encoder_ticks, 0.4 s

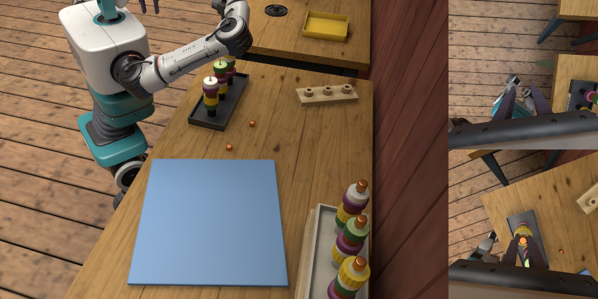R joints 118 29 -92 90 -65 101 -130, 448 -123 197, 0 1 -100, 23 -97 0, 21. L joints 140 50 -94 121 -45 103 -54, 284 193 239, 1 0 -100, 79 -62 1, 40. Torso joints 380. Base. Camera -195 -1095 870, 37 57 -73, 84 -54 0
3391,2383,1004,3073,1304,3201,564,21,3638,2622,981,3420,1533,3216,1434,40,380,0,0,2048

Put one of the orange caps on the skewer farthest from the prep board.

3384,2381,1000,3076,1300,3198,566,34,3637,2623,981,3422,1533,3215,1435,40,380,0,0,2048
